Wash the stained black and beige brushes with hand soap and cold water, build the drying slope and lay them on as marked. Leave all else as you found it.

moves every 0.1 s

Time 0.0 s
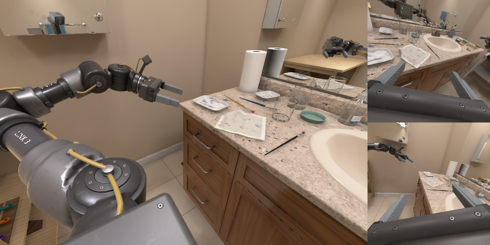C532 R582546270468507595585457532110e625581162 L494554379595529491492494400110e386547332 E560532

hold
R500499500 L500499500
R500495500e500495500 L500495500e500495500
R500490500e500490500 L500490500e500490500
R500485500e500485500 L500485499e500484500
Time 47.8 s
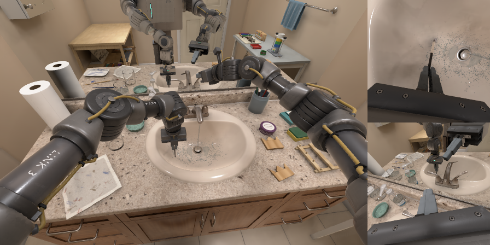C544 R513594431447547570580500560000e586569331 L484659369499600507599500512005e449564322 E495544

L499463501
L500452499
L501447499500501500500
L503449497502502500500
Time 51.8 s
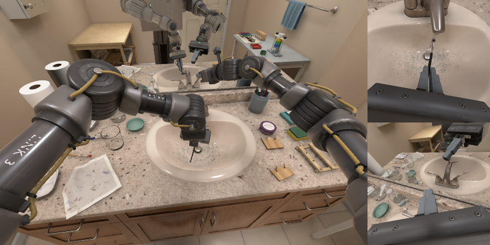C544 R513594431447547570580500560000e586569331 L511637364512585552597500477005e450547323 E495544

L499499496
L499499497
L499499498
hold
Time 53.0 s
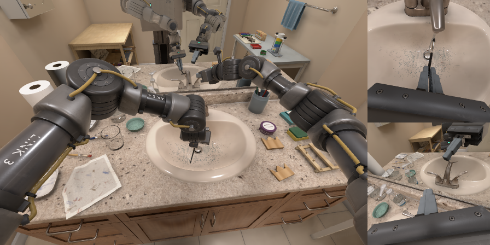C544 R513594431447547570580500560000e586569331 L511637363512585552597500477005e450546323 E495544

hold
hold
hold
hold
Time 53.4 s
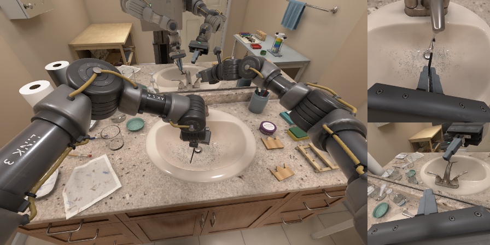C544 R513594431447547570580500560000e586569331 L511637363512585552597500477005e450546323 E495544

hold
hold
hold
hold
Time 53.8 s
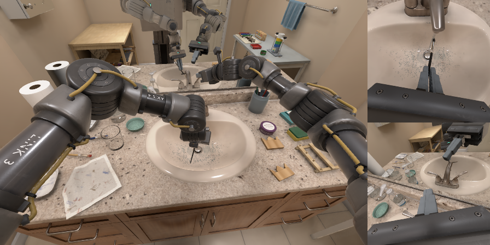C544 R513594431447547570580500560000e586569331 L511637363512585552597500477005e450546323 E495544

hold
hold
hold
hold
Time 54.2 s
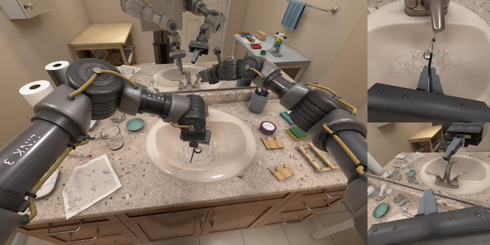C544 R513594431447547570580500560000e586569331 L511637363512585552597500477005e450546323 E495544

hold
hold
hold
hold
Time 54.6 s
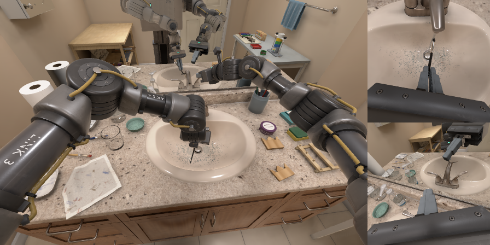C544 R513594431447547570580500560000e586569331 L511637363512585552597500477005e450546323 E495544

hold
hold
hold
hold
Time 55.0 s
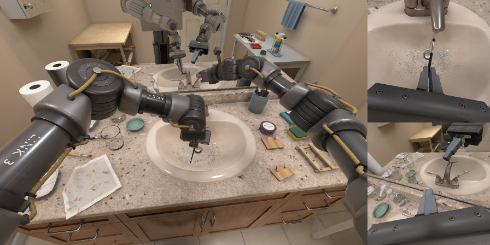C544 R513594431447547570580500560000e586569331 L511637363512585552597500477005e450546323 E495544

hold
hold
hold
hold
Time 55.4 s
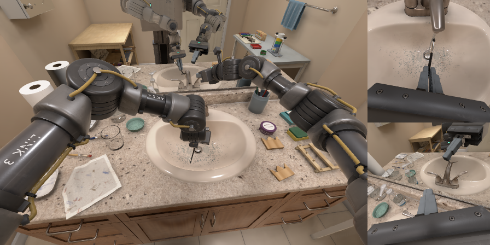C544 R513594431447547570580500560000e586569331 L511637363512585552597500477005e450546323 E495544

hold
hold
hold
hold
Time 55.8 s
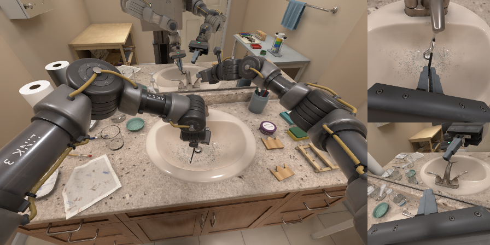C544 R513594431447547570580500560000e586569331 L511637363512585552597500477005e450546323 E495544

hold
hold
hold
hold
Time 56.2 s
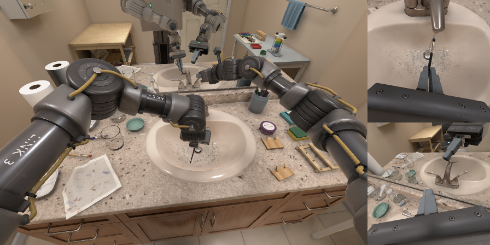C544 R513594431447547570580500560000e586569331 L511637363512585552597500477005e450546323 E495544

hold
hold
hold
hold
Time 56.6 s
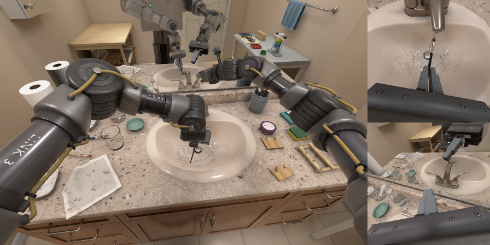C544 R513594431447547570580500560000e586569331 L511637363512585552597500477005e450546323 E495544

hold
hold
hold
hold
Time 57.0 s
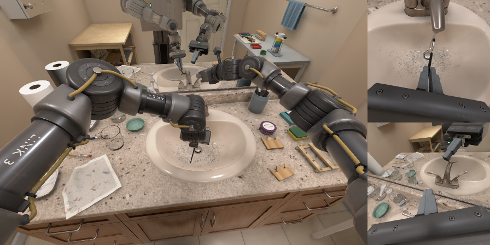C544 R513594431447547570580500560000e586569331 L511637363512585552597500477005e450546323 E495544

hold
hold
hold
hold
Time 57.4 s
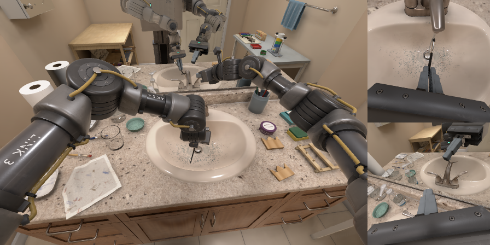C544 R513594431447547570580500560000e586569331 L511637363512585552597500477005e450546323 E495544

hold
hold
hold
hold
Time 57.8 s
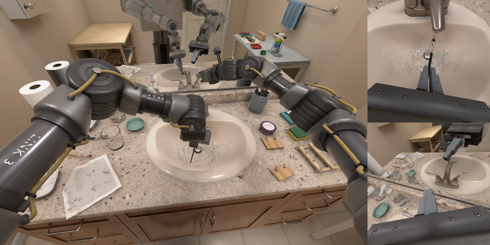C544 R513594431447547570580500560000e586569331 L511637363512585552597500477005e450546323 E495544

hold
hold
hold
hold
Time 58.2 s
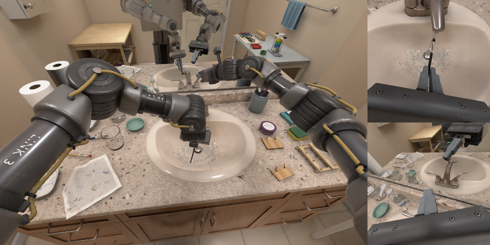C544 R513594431447547570580500560000e586569331 L511637363512585552597500477005e450546323 E495544

hold
hold
hold
hold
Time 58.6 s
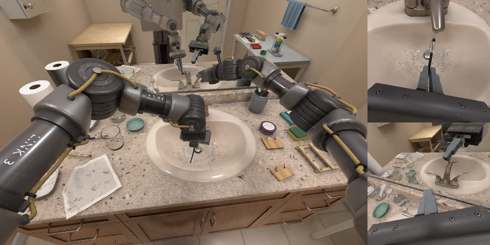C544 R513594431447547570580500560000e586569331 L511637363512585552597500477005e450546323 E495544

hold
hold
hold
hold
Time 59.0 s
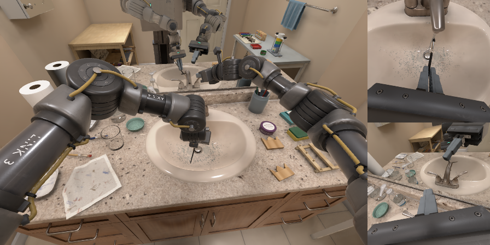C544 R513594431447547570580500560000e586569331 L511637363512585552597500477005e450546323 E495544

hold
hold
hold
hold
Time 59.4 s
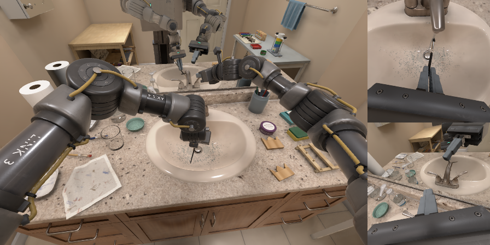C544 R513594431447547570580500560000e586569331 L511637363512585552597500477005e450546323 E495544

hold
L497497491
L495495482500501499500
L490494473501506499500e486489502
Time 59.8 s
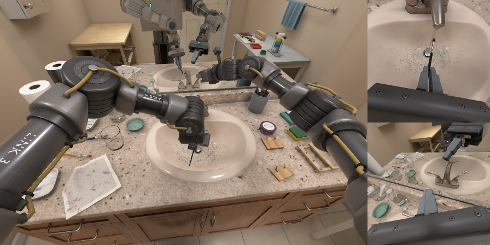C544 R513594431447547570580500560000e586569331 L509635359513585552597499476005e448545323 E495544

L486495469501511499500
L485497472501516498500
L486500478501518497500
L486502483501519497500
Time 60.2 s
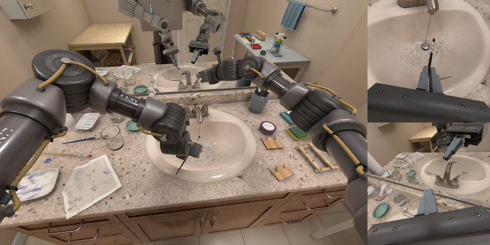C544 R513594431447547570580500560000e586569331 L504635348527583549589498455005e436542324 E495544

L486503484501519498500
L487503484502520498500
L487503483502520497500
L487502483501519497500
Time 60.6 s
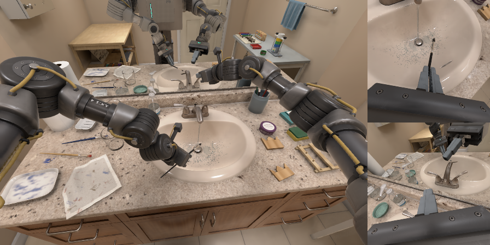C544 R513594431447547570580500560000e586569331 L498636341542581542574497432005e418546323 E495544

L486502484501519497500e459509493
L486502483501519497500e461507491
L487502483502520497500
L487502483502520497500
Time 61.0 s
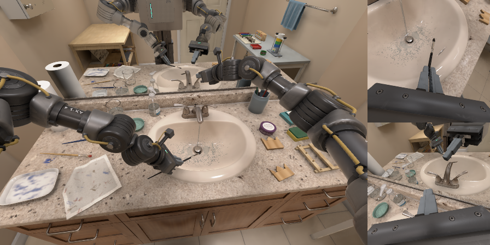C544 R513594431447547570580500560000e586569331 L493637335553579532555496417005e402549320 E495544

L486502483502519497500
L485502483502519497500
L486503483502519498500
L486503483501519498500
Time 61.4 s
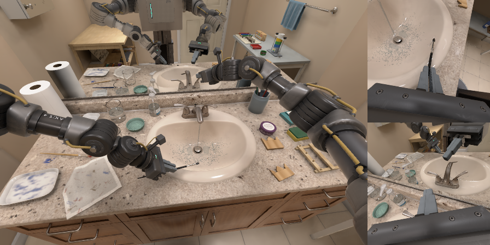C544 R513594431447547570580500560000e586569331 L488638328563576518531497405005e390553315 E495544

L485503482501519498500
L485502482502519497500
L485503482502519497500
L485506482501519498500e486509491
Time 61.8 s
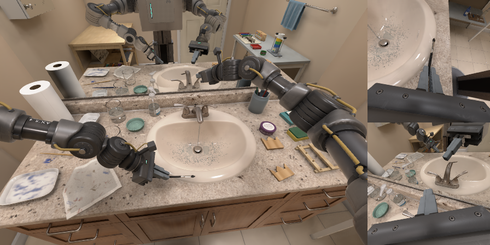C544 R513594431447547570580500560000e586569331 L481639320569573500501499400005e382554310 E495544

L485511484501518498500
L490518489501512499500
L496522495
L500518499500501500500
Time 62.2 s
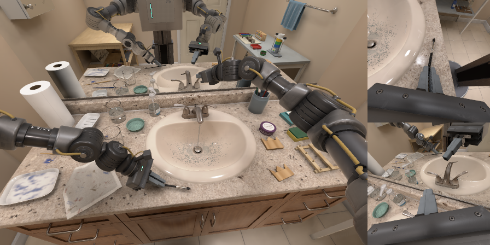C544 R513595431447547570580500560000e586569331 L478646316569572491487500401005e379560308 E495544

L500511500
L500504500
hold
hold
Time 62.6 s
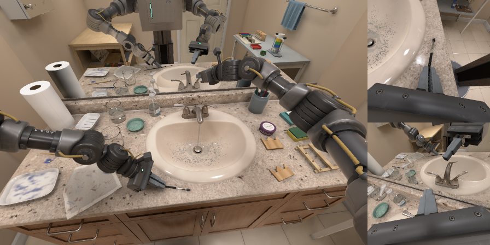C544 R513595431447547570580500560000e586569331 L477648316569572491487500401005e380562309 E495544

hold
hold
hold
L500500500
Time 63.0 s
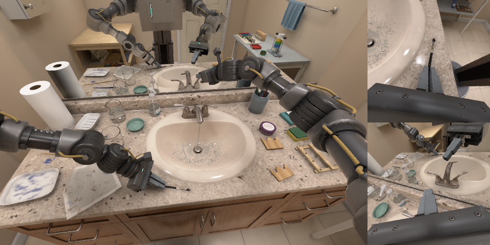C544 R513595431447547570580500560000e586569331 L477648316569572491487500401005e380562308 E495544

L500500500500500500525
hold
hold
hold
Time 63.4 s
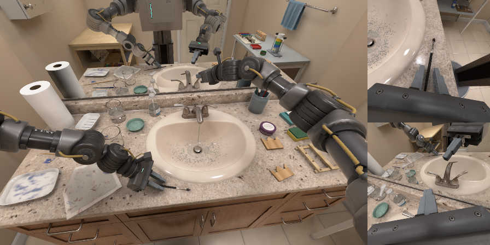C544 R513595431447547570580500560000e586569331 L477648316569572491487500401028e380562308 E495544

hold
hold
hold
hold
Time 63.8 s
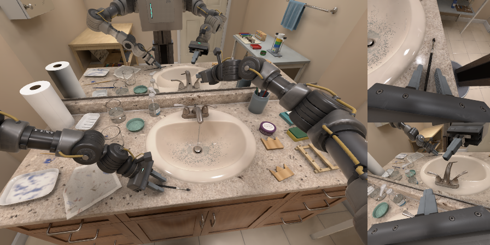C544 R513595431447547570580500560000e586569331 L477648316569572491487500401030e380562309 E495544

hold
L499495500
L498488500
L491480502
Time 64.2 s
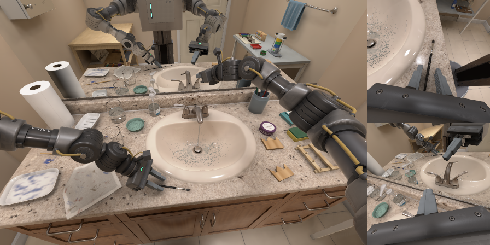C544 R513595431447547570580500560000e586569331 L477645316569572491487500401030e379561308 E495544

L480474505
L466478510
L454487514
L447496516500499500500e468496472
